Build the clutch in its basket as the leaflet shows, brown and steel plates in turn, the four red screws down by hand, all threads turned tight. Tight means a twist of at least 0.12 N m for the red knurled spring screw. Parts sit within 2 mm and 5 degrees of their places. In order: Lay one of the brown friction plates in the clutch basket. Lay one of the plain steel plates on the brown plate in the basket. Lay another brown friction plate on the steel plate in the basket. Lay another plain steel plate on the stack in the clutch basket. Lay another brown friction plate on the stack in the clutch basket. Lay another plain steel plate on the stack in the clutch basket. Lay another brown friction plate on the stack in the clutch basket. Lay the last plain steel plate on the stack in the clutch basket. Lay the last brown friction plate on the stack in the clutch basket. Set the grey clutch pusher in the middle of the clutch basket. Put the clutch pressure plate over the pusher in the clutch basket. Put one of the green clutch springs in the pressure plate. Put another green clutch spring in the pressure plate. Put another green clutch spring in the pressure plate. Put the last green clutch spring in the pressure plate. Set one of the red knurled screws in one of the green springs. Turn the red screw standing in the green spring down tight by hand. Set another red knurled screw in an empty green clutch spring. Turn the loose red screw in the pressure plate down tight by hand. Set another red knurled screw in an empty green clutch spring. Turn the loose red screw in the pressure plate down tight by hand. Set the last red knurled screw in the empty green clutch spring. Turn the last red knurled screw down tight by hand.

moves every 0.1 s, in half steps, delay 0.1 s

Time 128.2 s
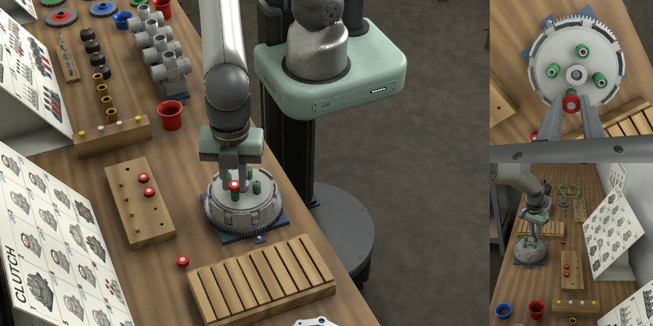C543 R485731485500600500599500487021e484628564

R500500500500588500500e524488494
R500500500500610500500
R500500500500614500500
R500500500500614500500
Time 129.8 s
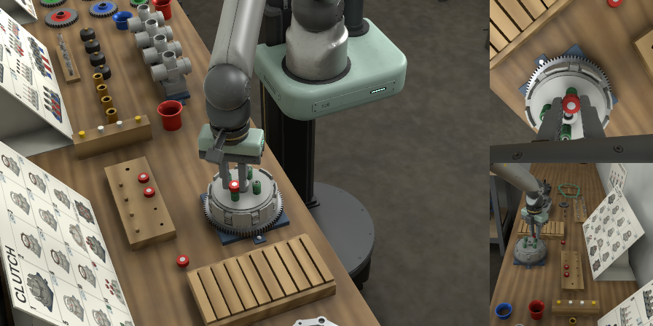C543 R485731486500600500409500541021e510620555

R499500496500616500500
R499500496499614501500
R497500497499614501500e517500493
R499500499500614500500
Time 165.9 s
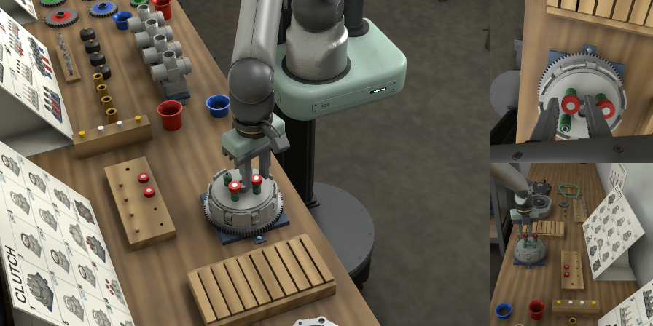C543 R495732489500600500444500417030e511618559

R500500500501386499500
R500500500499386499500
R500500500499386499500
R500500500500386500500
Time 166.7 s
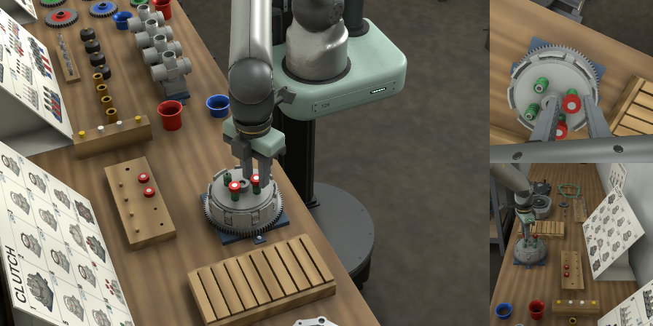C543 R495731489500600500588500452030e499620563

R500500500500440500500
R500500500500482500500
hold
R500500500500512500500
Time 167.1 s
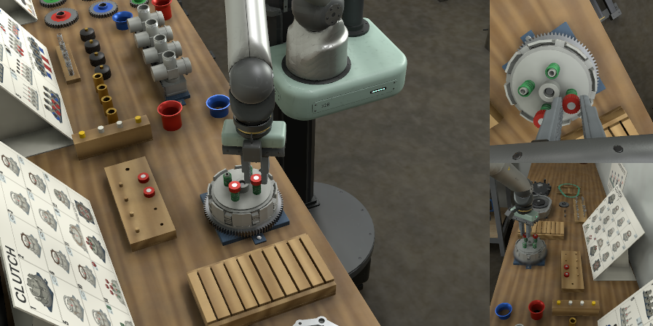C543 R495731489500600500599500489021e495622564

R500502500500554500500
R500502500500596500500
R500502500500614500500
R500502500500616500500
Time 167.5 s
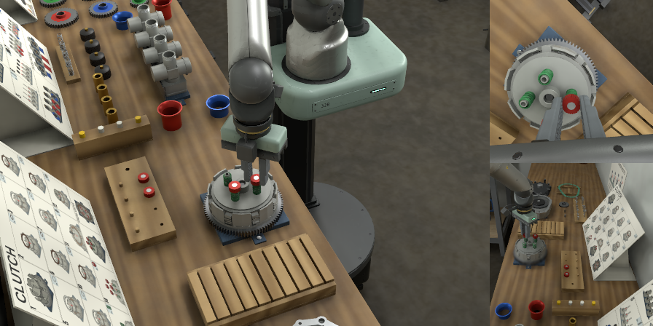C543 R495731489500600500581500442021e500620562

R500502500500614500500
R500502500500614500500
R500502500501614501500
R500502500501614501500
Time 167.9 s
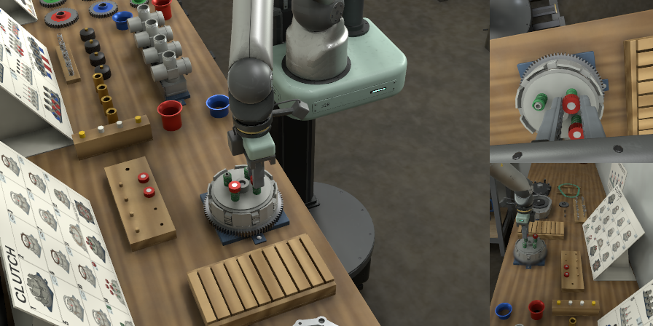C543 R495731489500600500506500400021e507618560

R500502500500616500500
R500502500500616500500e516498494
R500502500501614501500
R500502500501614501500
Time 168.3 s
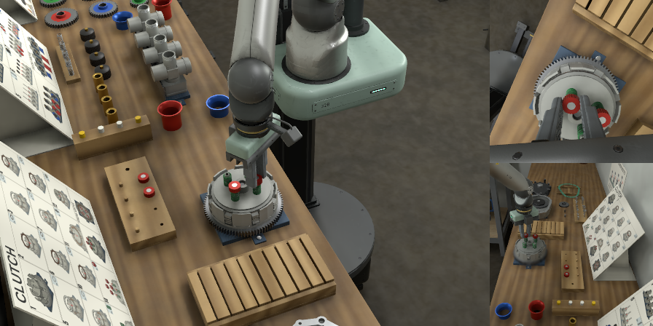C543 R495731489500600500419500441021e511618559

R500502500500614500500
R500502500500614500500
R500502500501616501500
R500502500500616500500
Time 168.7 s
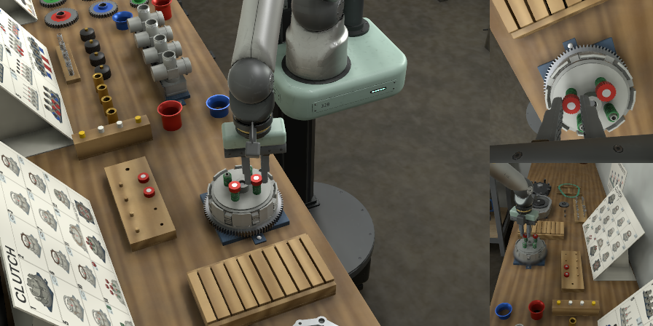C543 R495731489500600500401500515021e517617557

R500502500500614500500
R500502500501614501500
R500502500500614500500
R500502500500614500500
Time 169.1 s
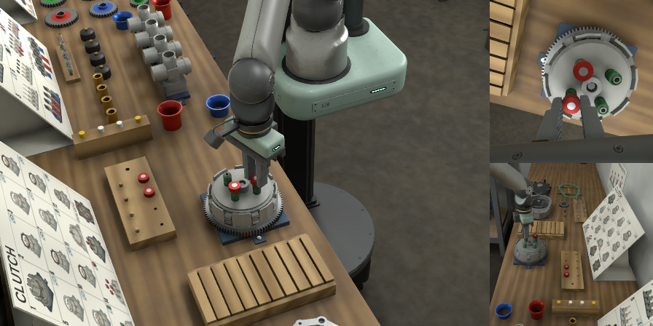C543 R495732489500600500459500591021e521617556

R500502500501614501500
R500502500500616500500e515504492
R500502500500616500500
R499502501500614500500
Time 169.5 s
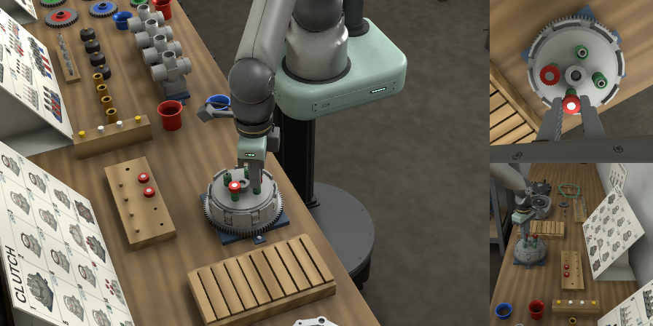C543 R495732489500600500545500589021e526618554

R499502501500614500500
R500502500501614499500
R500502500501614499500
R500502500501614501500
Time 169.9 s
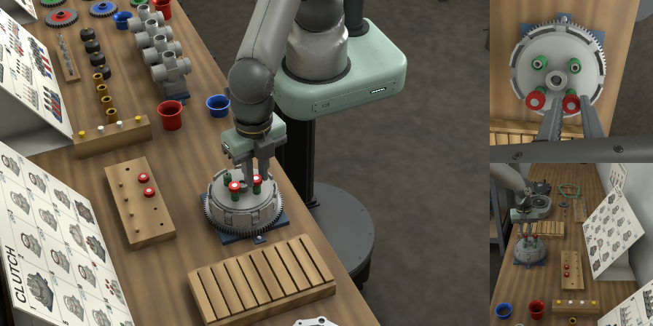C543 R495732489500600500595500532021e531619552

R499502501501614501500
R499502501500604500500e534512484
R499502501500562500500
hold
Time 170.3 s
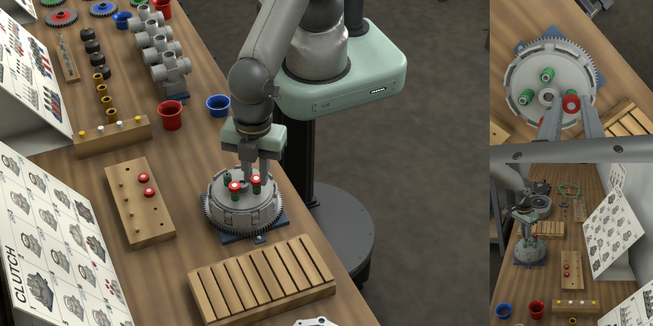C543 R495732489500600500588500453021e538621549

hold
R500502500501500501510
hold
R500500500500498500500
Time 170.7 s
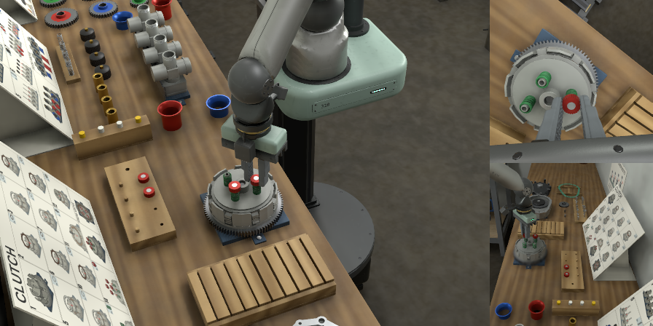C543 R495732489500600500587500451031e538621549

R500500500500468500500
R500500500500422500500
R499500499500394497500
R499498501501386499500
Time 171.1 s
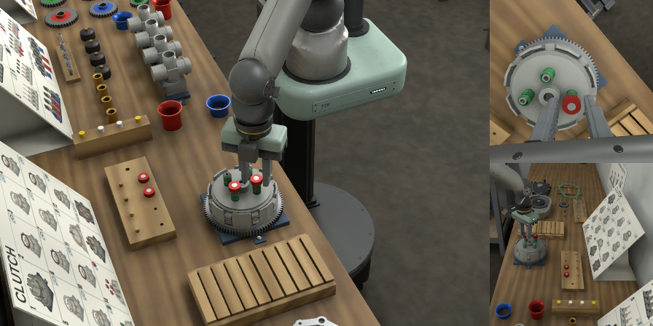C543 R495732489500600500599500489031e534620550

R500498500500384500500
R503500500499384499500
R500502500499386499500
R500500500500386500500
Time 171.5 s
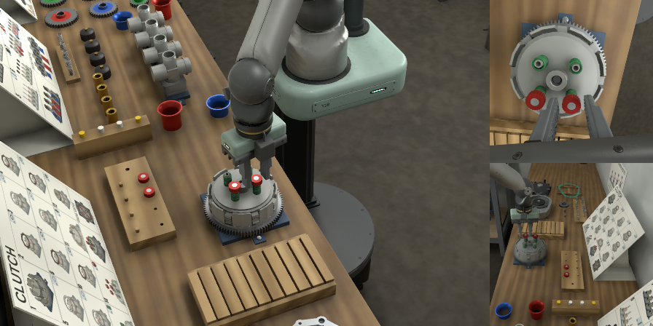C543 R495732489500600500571500571031e529619553

R500500500500386500500
R500500500500386500500
R500500500500386500500
R500500500501386499500
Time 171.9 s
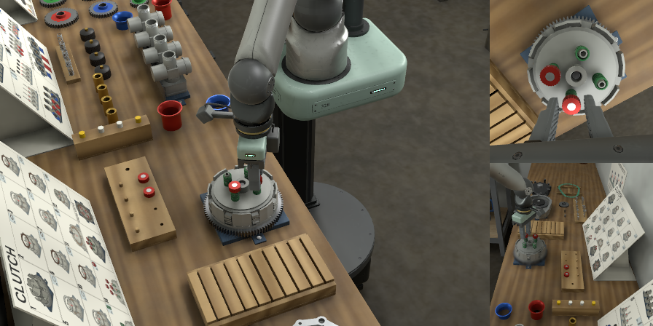C543 R495732489500600500479500598031e524618555

R500500500501384499500
R500500500499386499500
R500500500499386499500
R500500500500386500500
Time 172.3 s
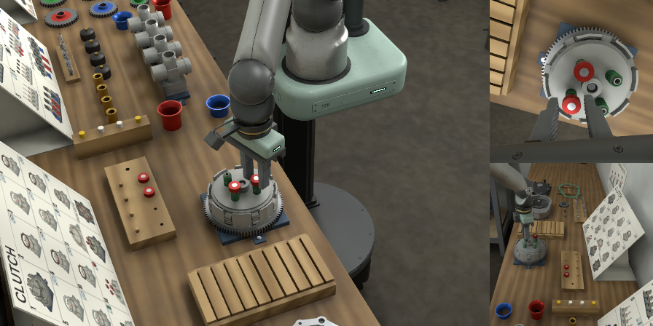C543 R495732489500600500411500545031e519618556

R500500500500386500500
R500500500500384500500
R499500501500384500500
R500500500500386500500e471502510
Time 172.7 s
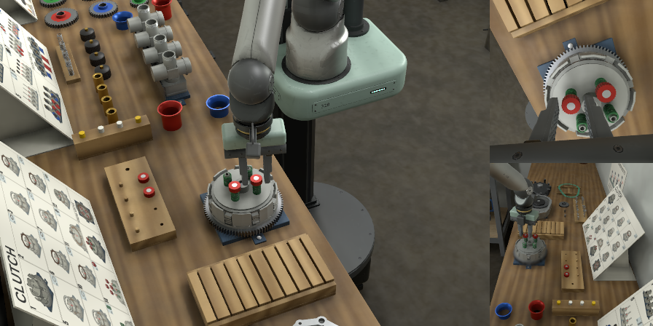C543 R495732489500600500405500469031e515618558

R500500500500386500500
R500500500500386500500
R501500499500386500500
R500500500501386499500
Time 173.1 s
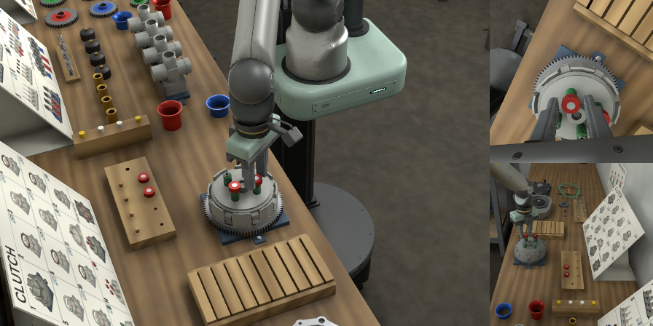C543 R495732489500600500463500407031e509618560

R499500501501386499500
R500500500499386499500
R500500500499384499500
R500500500500384500500
